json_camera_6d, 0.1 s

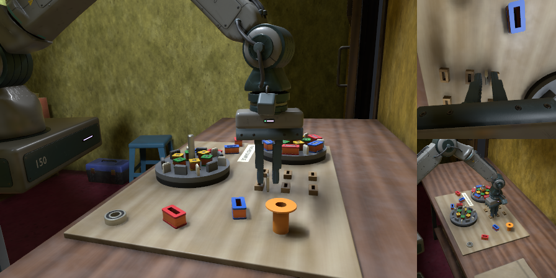R 108 67 542, 4 97 25, -99 1 14, 16. Camera 1042, -5 -97 -25
{"arm": {"position": [0.108, 0.067, 0.542], "rotation": [-0.135, 0.250, -0.959, -0.990, 0.007, 0.141], "gripper": 0.016}}

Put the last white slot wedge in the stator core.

{"arm": {"position": [0.109, 0.066, 0.542], "rotation": [-0.135, 0.250, -0.959, -0.990, 0.007, 0.141], "gripper": 0.005}}
